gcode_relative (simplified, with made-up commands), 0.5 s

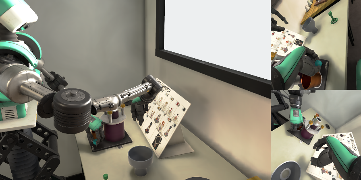R 483 -209 201, 0 0 -100, 0 100 0, 30, tips 15 24 124, 24 69 125, 6 70 125, -10 40 66, -22 39 59. L 310 -62 55, 11 9 -99, -67 75 -1, 16, tips 15 -30 124, 24 -62 125, 6 -60 126, -10 -43 56, -22 -42 51. Base. Camera 172 -972 651, 34 87 -35, 93 -37 -2

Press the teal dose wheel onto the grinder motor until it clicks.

T1 G91 G1 X0.0 Y0.0 Z0.0 A0.0 B0.0 C0.0 S29.4
T2 G91 G1 X0.9 Y0.1 Z-5.8 A0.2 B-0.5 C0.0 S1.5
